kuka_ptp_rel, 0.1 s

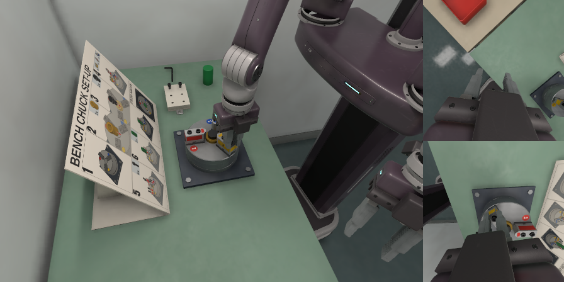R joints -30 35 33 83 1 29 -60, 417 19 130, -1 0 -100, 100 -2 -1, 16. L joints 30 2 33 128 -13 -2 13, 337 348 229, 30 17 -94, 49 -87 1, 48. Torso joints 813. Base. Camera 633 372 624, -26 -58 -77, -93 37 4

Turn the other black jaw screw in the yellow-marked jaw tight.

R: PTP_REL {A1 -0.07, A2 -0.32, A3 0.27, A4 0.38, A5 -0.09, A6 -0.39, A7 -12.51}
